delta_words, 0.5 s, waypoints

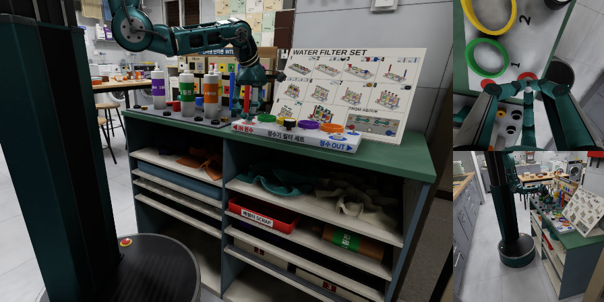R 74 166 778, -2 100 -3, -74 -4 -68, 8, tips 0 -13 152, 10 6 152, -11 6 152. Base. Camera 983, 1 35 94, 100 -2 0

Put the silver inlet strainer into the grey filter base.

R right 0 tipaway 0 open 7t500496500i504502500m496502500
